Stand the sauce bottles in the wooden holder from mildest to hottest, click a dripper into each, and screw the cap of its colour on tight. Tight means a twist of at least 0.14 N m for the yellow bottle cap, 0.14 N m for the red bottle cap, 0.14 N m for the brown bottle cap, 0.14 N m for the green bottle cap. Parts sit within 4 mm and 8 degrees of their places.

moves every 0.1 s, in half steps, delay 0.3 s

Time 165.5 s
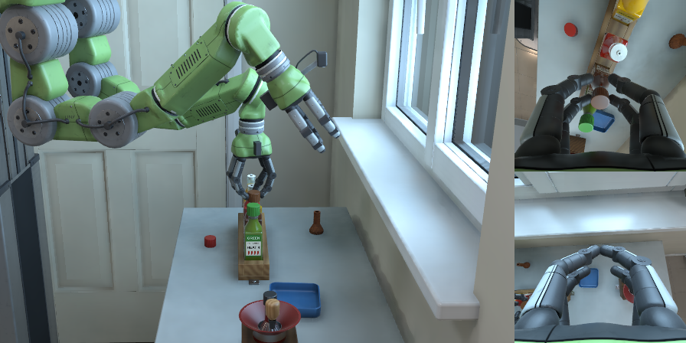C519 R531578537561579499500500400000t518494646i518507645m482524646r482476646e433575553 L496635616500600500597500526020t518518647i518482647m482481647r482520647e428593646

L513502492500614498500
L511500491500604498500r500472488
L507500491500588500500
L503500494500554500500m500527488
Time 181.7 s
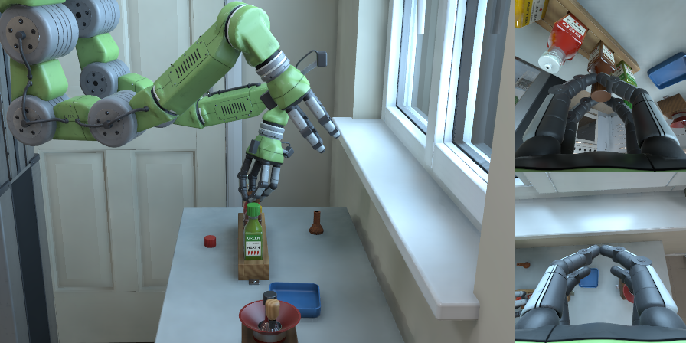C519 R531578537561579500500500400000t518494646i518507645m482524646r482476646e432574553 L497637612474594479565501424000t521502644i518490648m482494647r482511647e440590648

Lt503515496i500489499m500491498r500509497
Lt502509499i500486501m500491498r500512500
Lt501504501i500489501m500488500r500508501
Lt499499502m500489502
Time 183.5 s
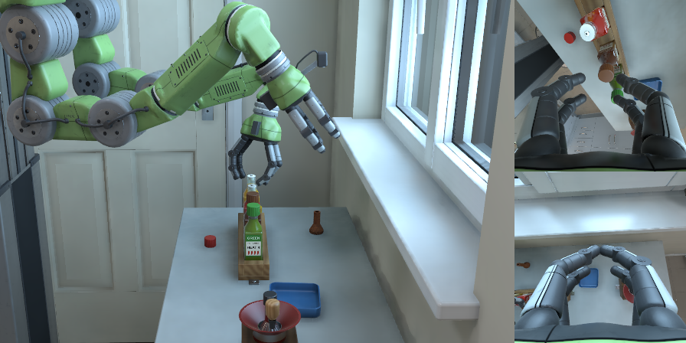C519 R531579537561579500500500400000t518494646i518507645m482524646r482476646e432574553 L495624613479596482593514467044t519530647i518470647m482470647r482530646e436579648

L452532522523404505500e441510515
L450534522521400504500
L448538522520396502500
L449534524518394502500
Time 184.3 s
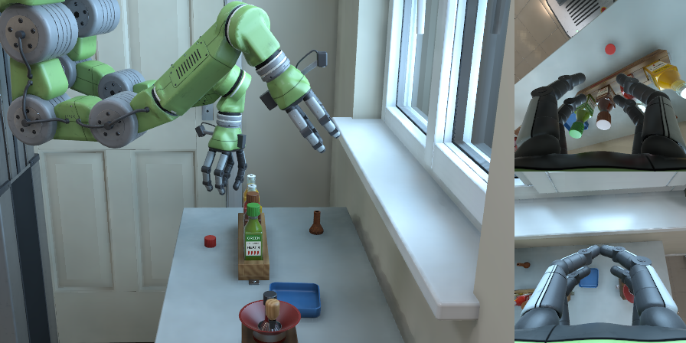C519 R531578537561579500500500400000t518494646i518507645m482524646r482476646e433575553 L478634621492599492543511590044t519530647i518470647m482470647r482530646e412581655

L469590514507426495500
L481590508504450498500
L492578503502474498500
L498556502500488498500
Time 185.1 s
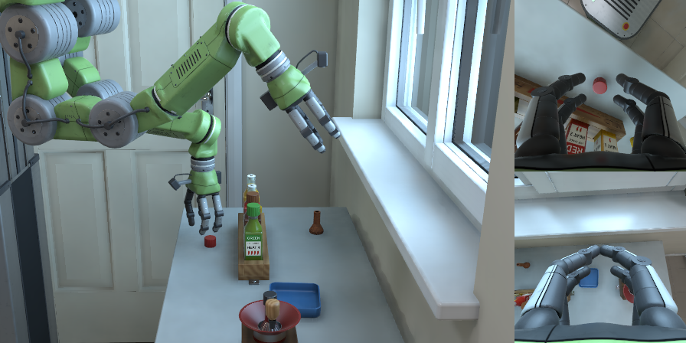C519 R531579537561579500500500400000t518494646i518507645m482524646r482476646e433575553 L466663627499600500449500586044t519530647i518470647m482470647r482530646e397589660

hold
L498500500
hold
L498510500
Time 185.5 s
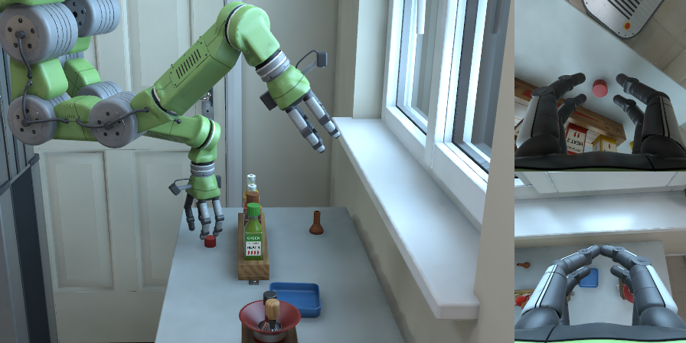C519 R531578537561579500500500400000t518494646i518507645m482524646r482476646e433575553 L466665627500600500448500585044t519530647i518470647m482470647r482530646e397590660

L498528500
L496540500
L496536500
L498522500500500498500
hold
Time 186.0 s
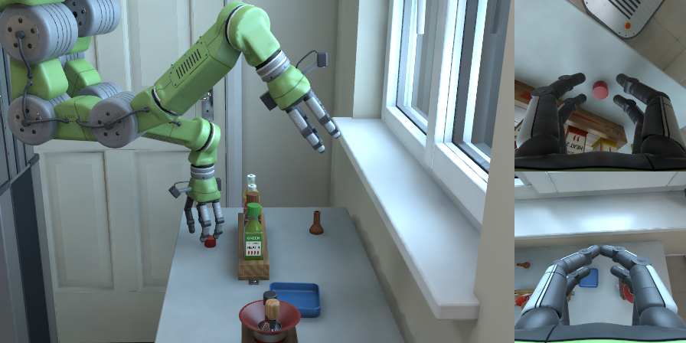C519 R531579537561579500500500400000t518494646i518507645m482524646r482476646e433575553 L466668626500600500448500585044t519530647i518470647m482470647r482530646e398591660

hold
hold
hold
Lt500494500i500506500m500506500r500495500
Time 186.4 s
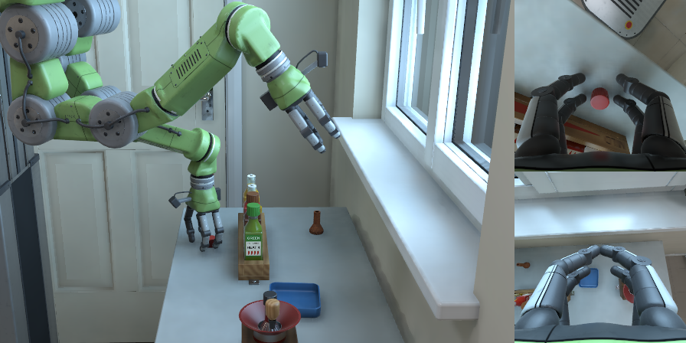C519 R531579537561579500500500400000t518494646i518507645m482524646r482476646e433575553 L466673626500600500448500585044t519530647i518470647m482470647r482530646e398593660

Lt500488500i500511500m500512500r500489500
Lt500495499i500507499m500508498r500493499
Lt500483494i500524492m500524491r500476492
Lt500497500i500503500m500501500r500500501
Lt500493498i500509497m500512496r500488496
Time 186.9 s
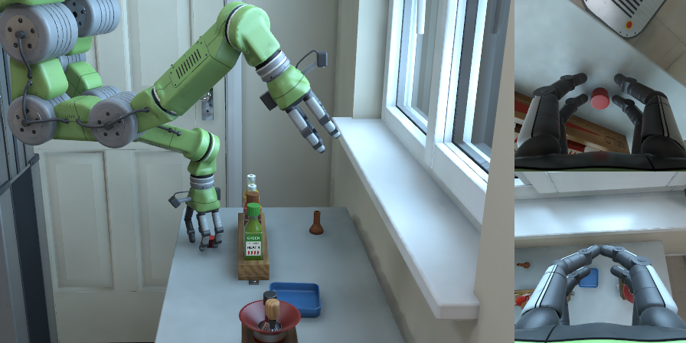C519 R531579537561579500500500400000t518494646i518507645m482524646r482476646e433575553 L466673626501600500448500585034t519525647i518475647m482475647r482526647e398593660

Lt500486494i500519490m500530486r500470486
Lt500475486i500534478m500542475r500457475
Lt500484491i500523486m500537480r500463480
Lt500511505i500484507m500501501r500498501
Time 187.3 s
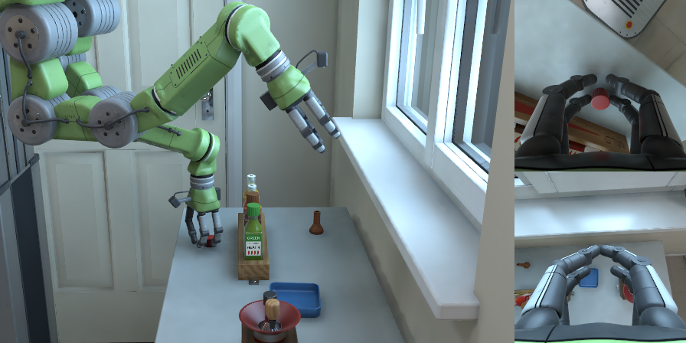C519 R531579537561579500500500400000t518494646i518507645m482524646r482476646e433575553 L466673626501600500448500585012t519515645i518487644m482480646r482521646e398593660

Lt500512505i500483508m500501502
Lr500497501
Lm500504500r500495500
L498492500
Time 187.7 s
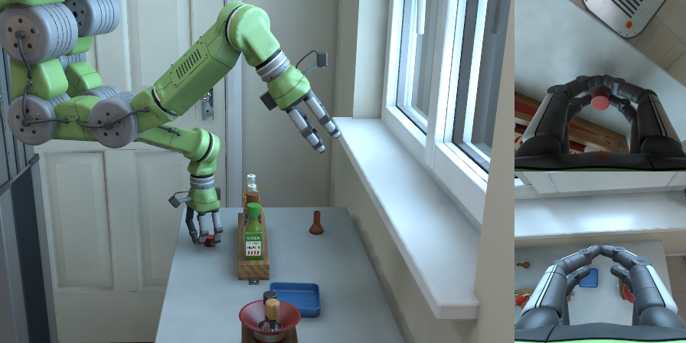C519 R531579537561579500500500400000t518494646i518507645m482524646r482476646e433575553 L466673626500600500448500585000t519509642i518497640m482481646r482520646e398593660

L498480500m500505499r500494499
L500464500t500499500i500501500m500506499r500494499
L498450502m500506498r500493498
L498454502m500507498
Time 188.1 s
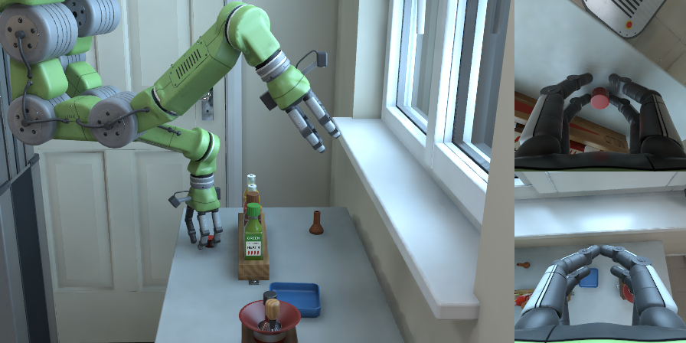C519 R531579537561579500500500400000t518494646i518507645m482524646r482476646e433575553 L466672626501600500448500585022t519519646i518481647m482479648r482521648e398593660

L498474500r500493498e500498500
Lm500508497r500492497e502504500
hold
Lm500509497
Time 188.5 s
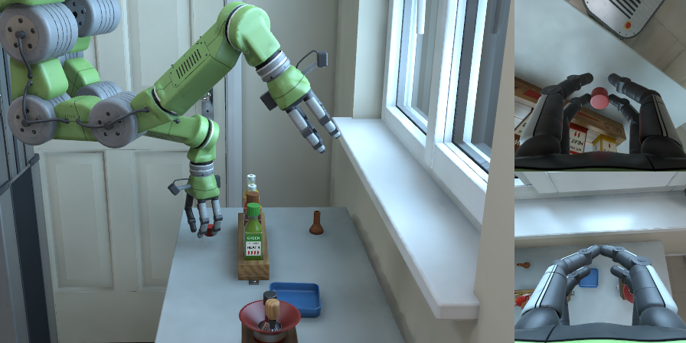C519 R531579537561579500500500400000t518494646i518507645m482524646r482476646e433575553 L466664626501600500448501585020t519518646i518482647m482479648r482520648e397590661

Lr500491497
L498496502500496500500m500510497
L498476502500474500500
L498452500500448500500m500511496r500490497
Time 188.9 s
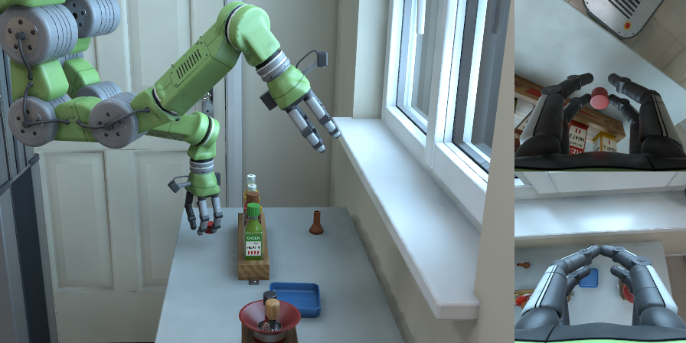C519 R531579537561579500500500400000t518494646i518507645m482524646r482476646e433575553 L466663626501600500448500585020t519518646i518482647m482479647r482520647e397590661

L502428500500420500500
L506416501500402500500m500512496r500489496
L516418502500396500500
L529424505500392502500m500512496
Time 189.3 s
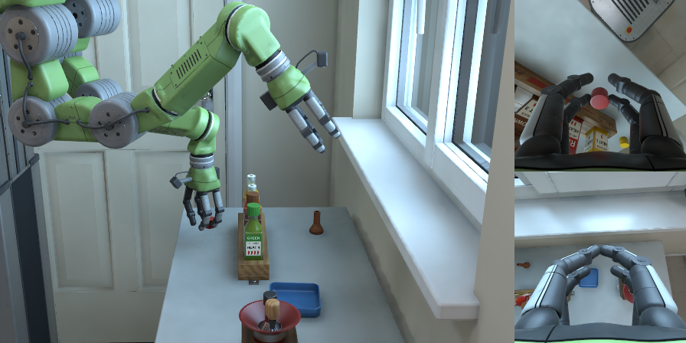C519 R531579537561579500500500400000t518494646i518507645m482524646r482476646e433575553 L466658626501600500433500574020t519518646i518482647m482479647r482520647e396588661

L543432505498392502500m500513496r500488496
L555442506500392500500
L567452508500392500500r500487496
L578460509500392500500m500514495
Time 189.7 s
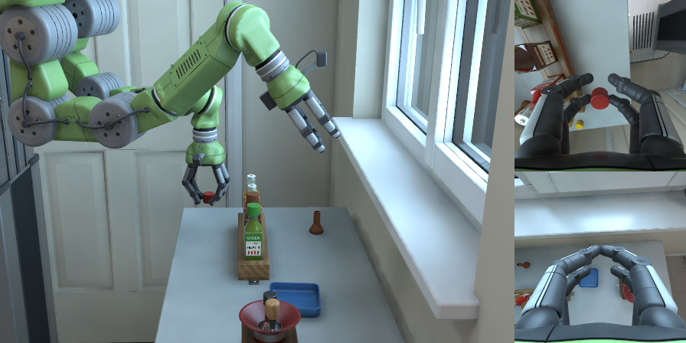C519 R531578537561579500500500400000t518494646i518507645m482524646r482476646e433575553 L469641627501600500400501510020t519518646i518482647m482480647r482520647e399584660

L586464508500392500500
L586468508500394498500m500515495r500486495
L575476507500404498500
L559486507500418498500m500515495r500485495
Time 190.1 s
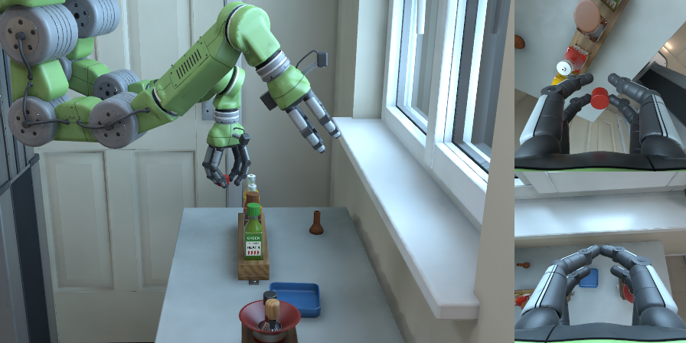C519 R531579537561579499500500400000t518494646i518507645m482524646r482476646e433575553 L483631628500600500423500437020t519518646i518482647m482480647r482520647e412581655

L533502504500442498500m500516495
L510514503500462498500
L498512502502480498500r500484495
Lm500517494r500484494
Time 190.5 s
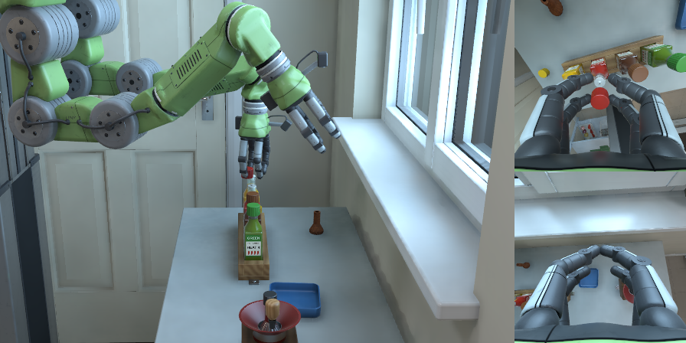C519 R531579537561579499500500400000t518494646i518507645m482524646r482476646e433575553 L499626630499600500481500402020t519518646i518482647m482480647r482520647e426573652

hold
Lr500483494
Lm500518494
hold
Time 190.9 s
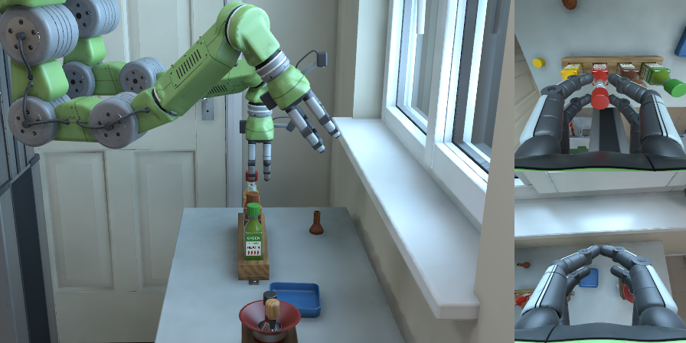C519 R531578537561579500500500400000t518494646i518507645m482524646r482476646e433575553 L501628630500600500499500400020t519518646i518482647m482480647r482520647e427573652

Lr500482494
L498504500
L498516502m500519493
Re502498500 L498522502r500481493e502522502
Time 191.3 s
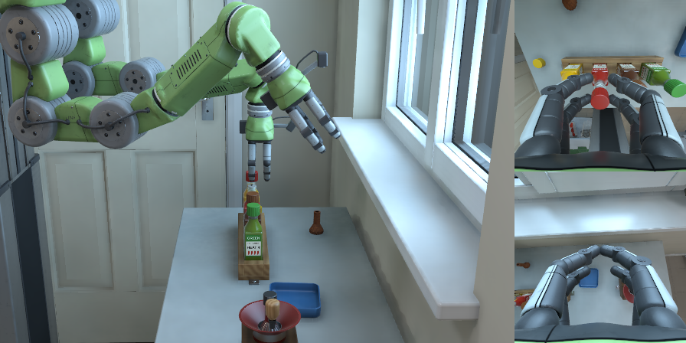C519 R531579537561579500500500400000t518494646i518507645m482524646r482476646e433575553 L501628630500600500499500400020t519518646i518482647m482480647r482520647e427573652

L498522502
L498518502m500520493
L498514500r500480493
L498512500
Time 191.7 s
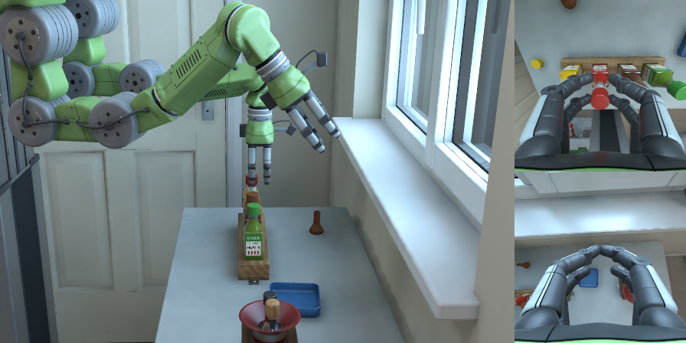C519 R531578537561579500500500400000t518494646i518507645m482524646r482476646e433575553 L501631630500600500499500400020t519518646i518482647m482480647r482520647e427575652

Lm500520492r500479492
Lm500521492
hold
Lr500479492
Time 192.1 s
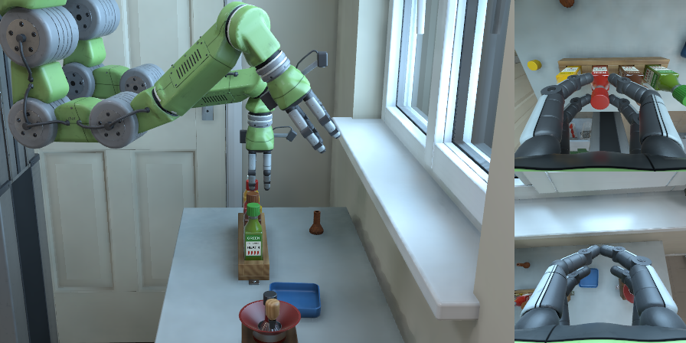C519 R531579537561579500500500400000t518494646i518507645m482524646r482476646e433575553 L501634630500600500499500400020t519518646i518482647m482480647r482520647e427577652

L498502498498520500500m500522492
L495502495498552500500m500522491r500478492
L495502489500584498500
L490502487500604498500
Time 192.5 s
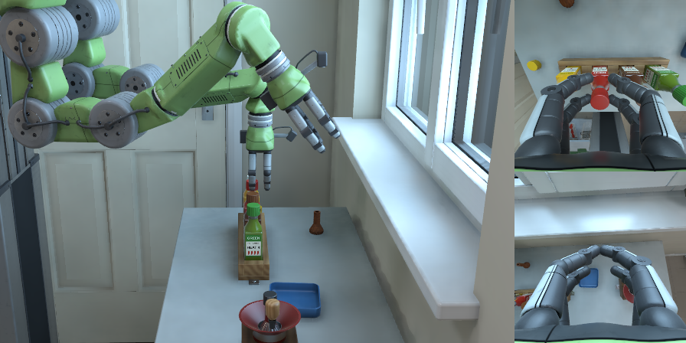C519 R531579537561579500500500400000t518494646i518507645m482524646r482476646e433575553 L501634630500600500497500400020t519518646i518482647m482480647r482520647e427577652

L486502488500614500500m500523491
L484504488500616500500r500477491
L483502492500616500500
L481502496500618500500
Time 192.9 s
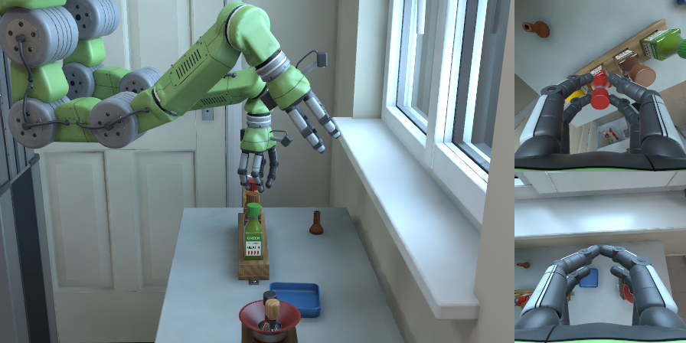C519 R531579537561579500500500400000t518494646i518507645m482524646r482476646e433575553 L500634627500600500440500420020t519518646i518482647m482480647r482520647e427579651

L480502500500618500500r500476491
L480502502500616500500
L481504506500616500500m500524490
L481502510500618500500r500475490
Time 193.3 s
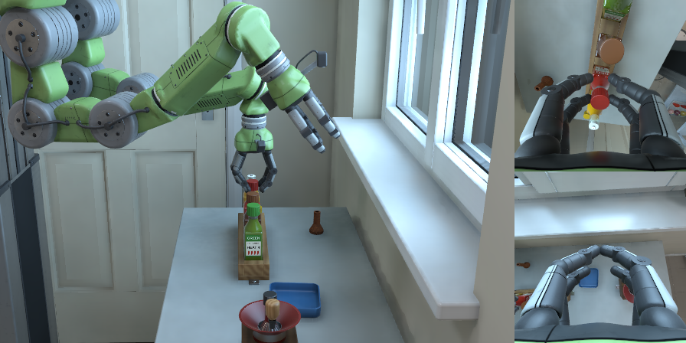C519 R531579537561579500500500400000t518494646i518507645m482524646r482476646e433575553 L497635626500600500400500491020t519518646i518482647m482481647r482520647e425583651

L483502512500618500500
L488502516500618500500
L492504517500618500500m500525490
L494504519500616500500r500474490
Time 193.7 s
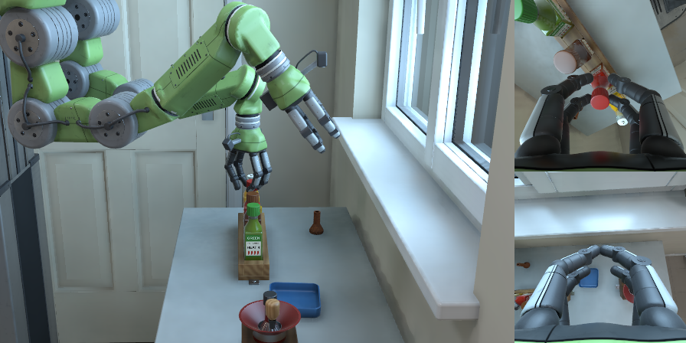C519 R531579537561579500500500400000t518494646i518507645m482524646r482476646e433575553 L494635627501600500427501568020t519518646i518482647m482480647r482520647e422587652

L496502519502616500500
L500502518502618502500r500474489
L504502516500618502500m500526489
L508502515500618500500r500473489
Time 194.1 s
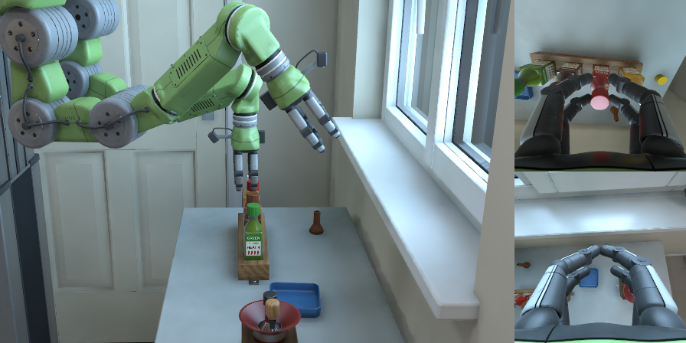C519 R531578537561579500500500400000t518494646i518507645m482524646r482476646e433575553 L492635630501600499501501600020t519518646i518482647m482481647r482520647e421591653

L512502513500616500500e510506501
L513502510502616500500e512496501
Re500496500 L515502506502616500500r500473489e516500498
Re500496500 L514502502500616500500m500527489e520506498
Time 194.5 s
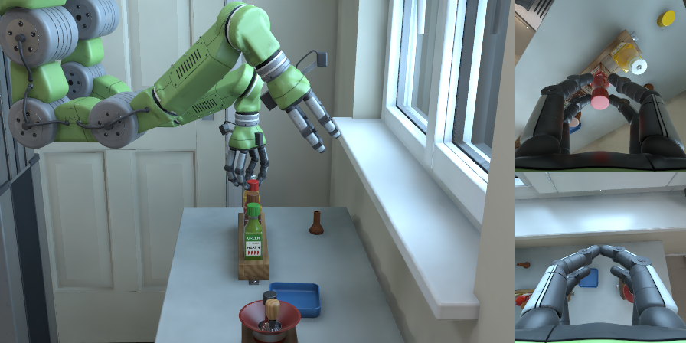C519 R531579537561579500500500400000t518494646i518507645m482524646r482476646e433575553 L494635633501600499576500565020t519518646i518482647m482480647r482520647e422595654

L516502500500618500500r500472488
L516502496500616500500m500527488e517504494
L513502494502610498500
L509502491500598498500m500528488
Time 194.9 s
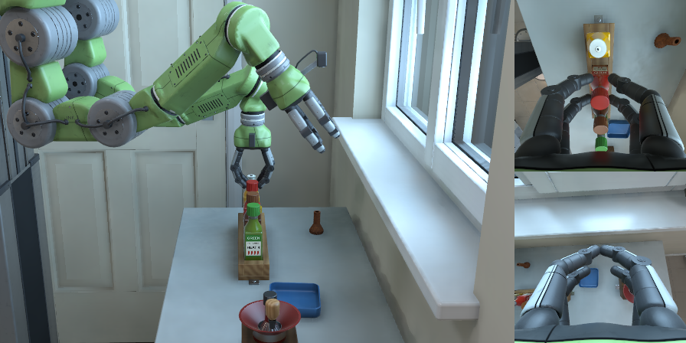C519 R531579537561579500500500400000t518494646i518507645m482524646r482476646e432574553 L497635634500600499599500488020t519518646i518482647m482480647r482520647e425594654

L505502491500572500500
L502502496500536500500r500471488
hold
Re508508497 Le500500500
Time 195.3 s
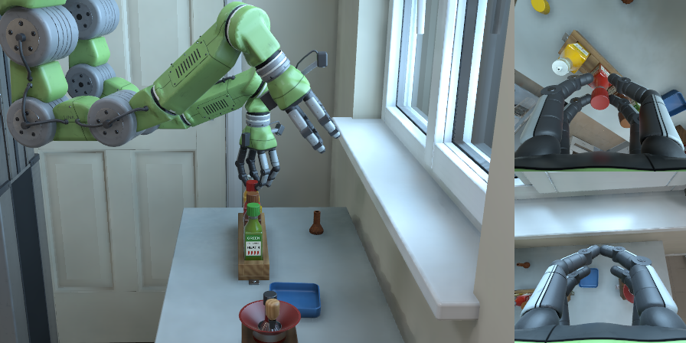C519 R531579537561579500500500400000t518494646i518507645m482524646r482476646e432574553 L500635633500600499564499423020t519518646i518482647m482480647r482520647e429596653

Lm500529487r500471487
hold
hold
Lt500511500i500488500m500487500r500512500
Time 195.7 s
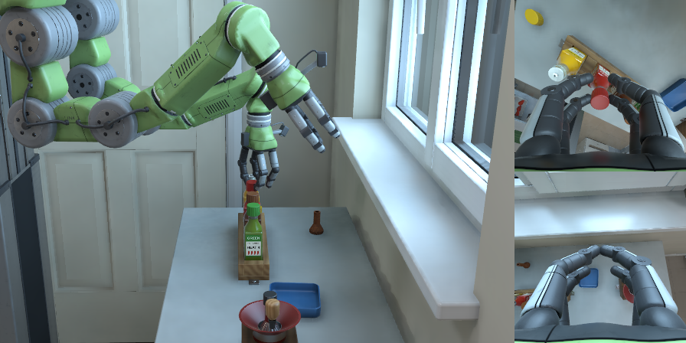C519 R531578537561579500500500400000t518494646i518507645m482524646r482476646e432574553 L501635633500600499557500418020t519518646i518482647m482480647r482519647e430596652

Lm500488500
Lm500488500r500511499
Lm500491500r500510500
Li500499500m500499500r500503500
Lm500502500r500499500
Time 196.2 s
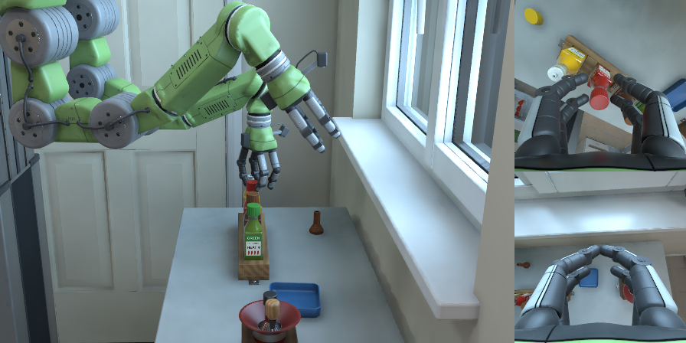C519 R531579537561579500500500400000t518494646i518507645m482524646r482476646e433575553 L501636633500600499557500418039t519528646i518473647m482472647r482527647e429596652

Lr500497500
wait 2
L495498505500466500500
L489498509500428500500
L485498510500400500500
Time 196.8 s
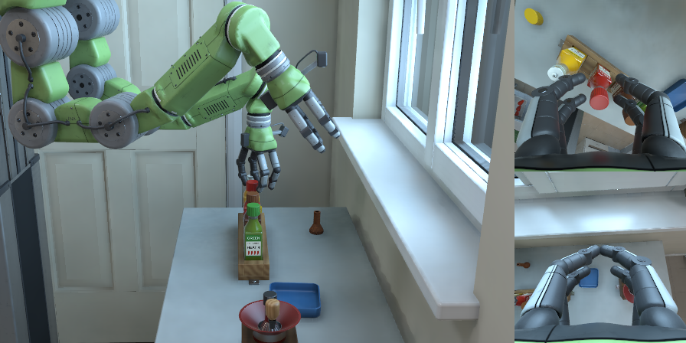C519 R531578537561579500500500400000t518494646i518507645m482524646r482476646e433575553 L500636633500600500557500418043t519529646i518471647m482470647r482530646e429596652

L481500510500388500500
L481498506500384500500
L480498502500384500500e480486504
L481498496500384500500e488490501
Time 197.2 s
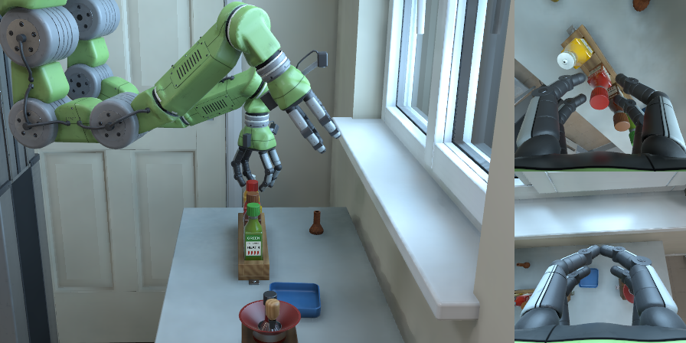C519 R531579537561579500500500400000t518494646i518507645m482524646r482476646e433575553 L499635634500600500587500450043t519529646i518471647m482470647r482530646e427594653

L483500494500382500500
L483500492500382500500
L484500488498382500500
L488498485498384500500
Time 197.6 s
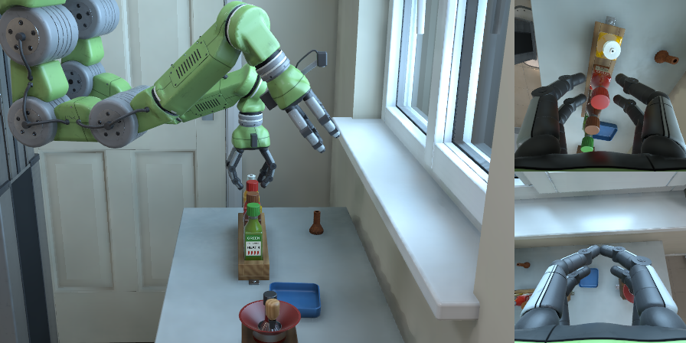C519 R531578537561579499500500400000t518494646i518507645m482524646r482476646e433574553 L495635634501600500595499532043t519529646i518471647m482470647r482530646e423591654

L492498485498384500500
L496498484500382502500
L500498482500382502500e507484493
L504498483500384500500e509494493
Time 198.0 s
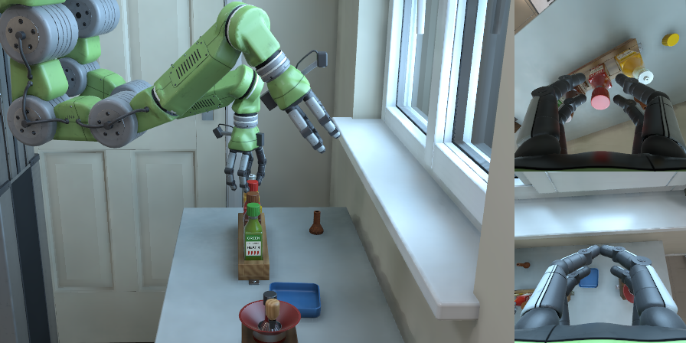C519 R531579537561579500500500400000t518494646i518507645m482524646r482476646e432574553 L493635632501600500538500592043t519529646i518471647m482470647r482530646e419587654

L506500485498384498500e509494495
L509498489498382500500e513496494
L511498491500384500500
L515500494500384500500e517492494
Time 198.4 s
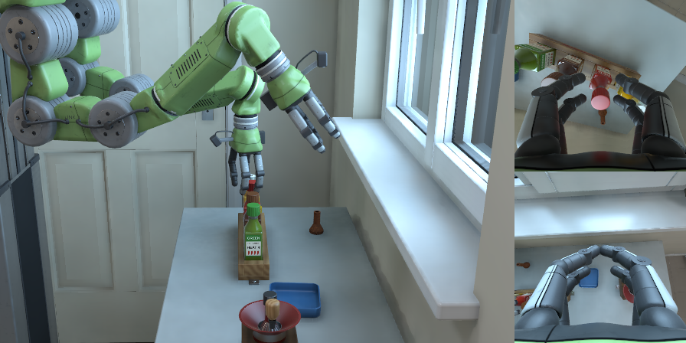C519 R531579537561579500500500400000t518494646i518507645m482524646r482476646e433575553 L493635628500600500455500589043t519529646i518471647m482470647r482530646e420584653

L516498496500382498500e518494496
L514498502500382500500
L515498504498384500500
L513498509498384498500e512492501
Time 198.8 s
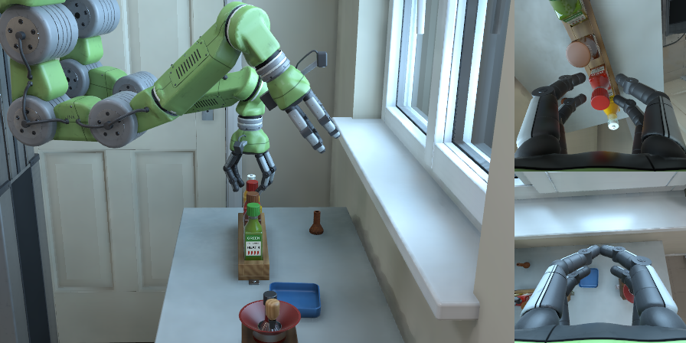C519 R531578537561579499500500400000t518494646i518507645m482524646r482476646e433575553 L496635626500600500403500525042t519529646i518471647m482470647r482530646e423582651

L514498512500382498500e510496501
L510498515500382500500e510500503
L506498517500384500500e506496503
L502500516500394500500e502498504
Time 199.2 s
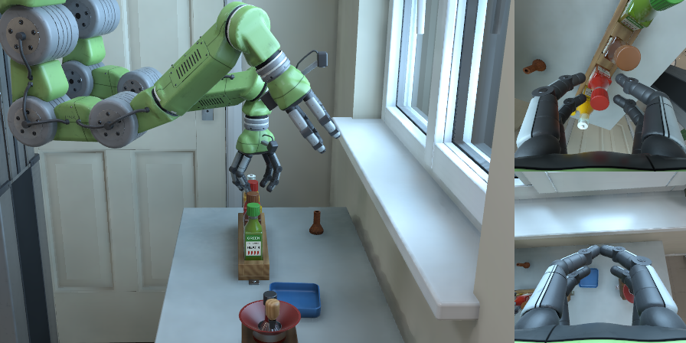C519 R531579537561579500500500400000t518494646i518507645m482524646r482476646e433575553 L499635626500600499417500444042t519529646i518471647m482470647r482530646e426579651

L500496514500412500500e500500504
L497498510500448500500e500504502
L498498504500480500500e502502500
hold
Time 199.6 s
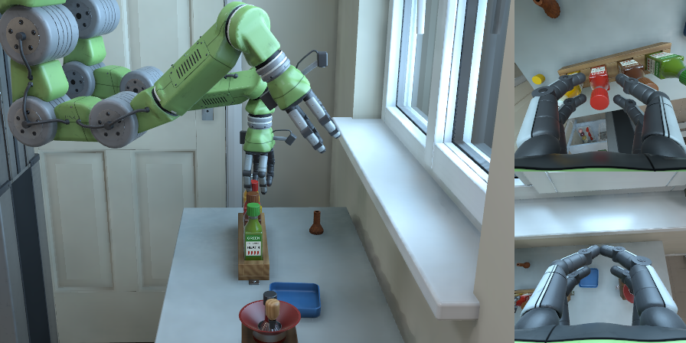C519 R531578537561579500500500400000t518494646i518507645m482524646r482476646e433574553 L501635629500600500485500401042t519529646i518471647m482470647r482530646e427579652

L498500500
Lm500509500r500492500
Lm500512500r500488501
Lm500512500r500488500
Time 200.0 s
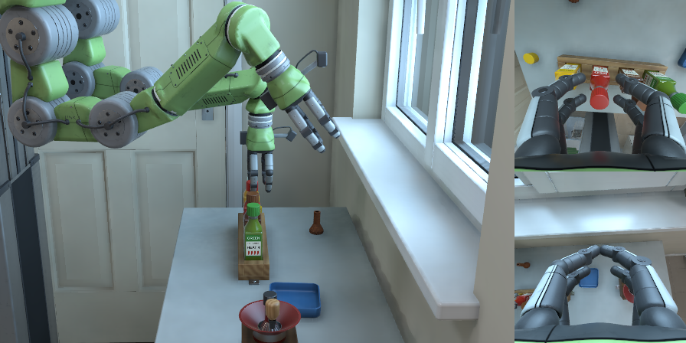C519 R531578537561579500500500400000t518494646i518507645m482524646r482476646e433575553 L501635630500600499509499400042t519529646i518471647m482470647r482530646e427579652

Lm500513499r500487499
Lm500513499r500486498
Lm500515497r500486497
hold
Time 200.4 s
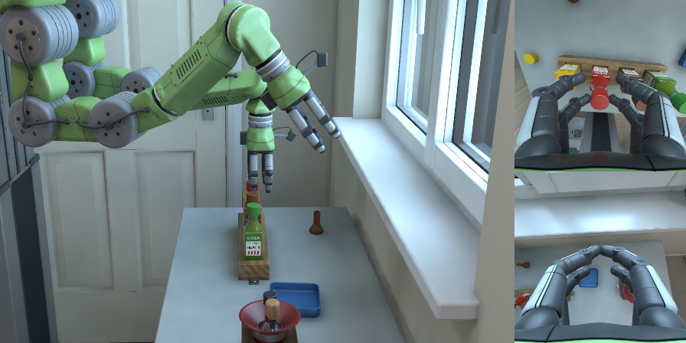C519 R531579537561579500500500400000t518494646i518507645m482524646r482476646e433575553 L501635630500600500509500400042t519529646i518471647m482479648r482521647e427579652

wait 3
L497500494500536498500
L497502488502574498500
L494502487502600500500
L490502485500612500500
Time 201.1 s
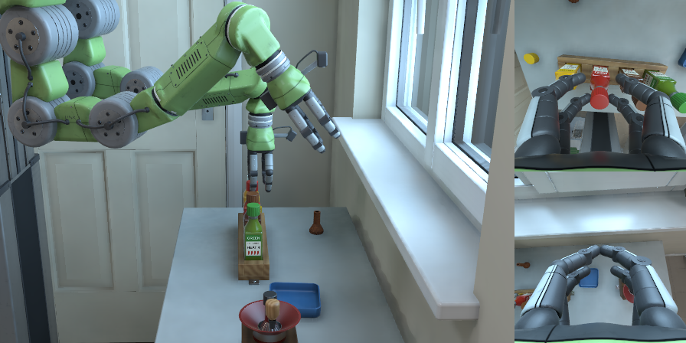C519 R531579537561579500500500400000t518494646i518507645m482524646r482476646e433575553 L501635630500600500509500400042t519529646i518471647m482479649r482520648e427579652

L486502488500618500500
L485502490500618500500
L483502494500620500500
L481502496500620500500
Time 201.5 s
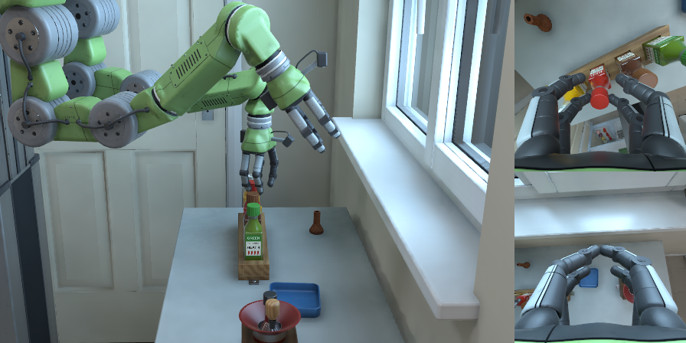C519 R531579537561579500500500400000t518494646i518507645m482524646r482476646e433575553 L501635628500600500446500416042t519529646i518471647m482479649r482520649e427581651

L480502500500620502500
L480502504500620502500
L481502508500620502500
L483502512500620500500
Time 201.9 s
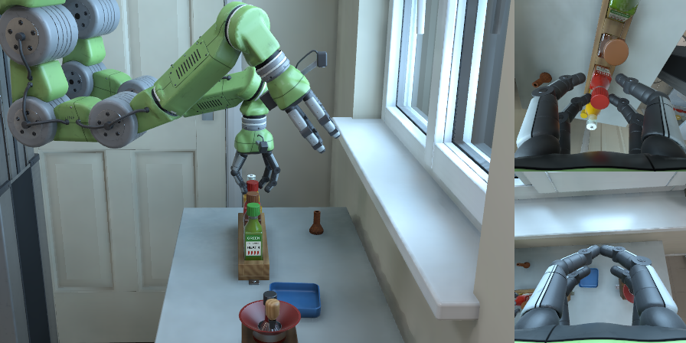C519 R531578537561579500500500400000t518494646i518507645m482524646r482476646e433575553 L497635626501600500401501485042t519529646i518471647m482480649r482520649e425585651

L486502514500620500500
L488502518500618502500
L492502519500620502500
L496502521500620502500
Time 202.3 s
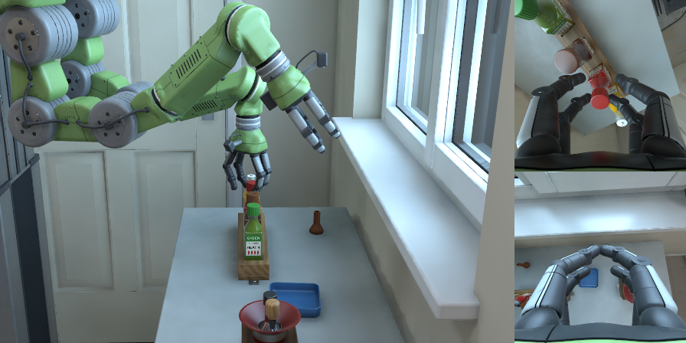C519 R531579537561579500500500400000t518494646i518507645m482524646r482476646e433575553 L494635627501600500425500566042t519529646i518471647m482480649r482520649e422589652

L500502520500618500500
L504502518500620500500
L508502517500620500500e510506503
L510502515502618502500e510498501
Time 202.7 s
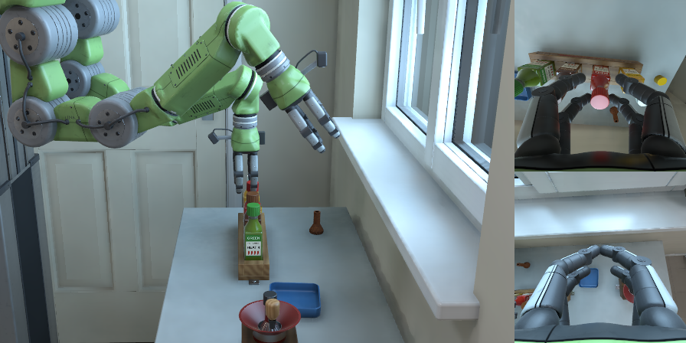C519 R531578537561579500500500400000t518494646i518507645m482524646r482476646e433575553 L492635630500600500501500600042t519529646i518471647m482480649r482520649e421593653

L512502513502618500500e514498500
L515502508500620500500e514500498
L517502504500620500500e516500498
L516502500500620500500
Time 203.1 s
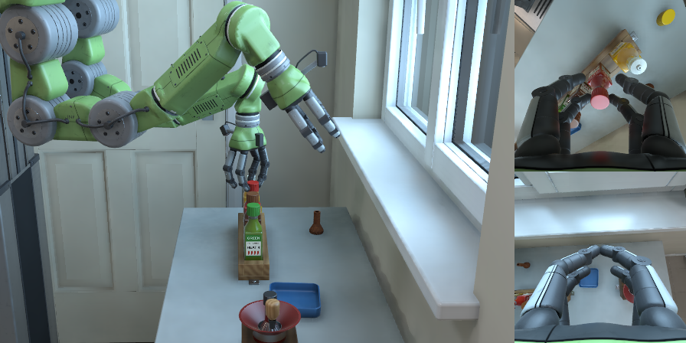C519 R531578537561579499500500400000t518494646i518507645m482524646r482476646e433574553 L494635634500600500577500564042t519529646i518471647m482480649r482520649e423595654

L516502498502620500500
L515502494502618500500e519504494
Re500496500 L511502491500608500500e515506494
L507502491500590500500
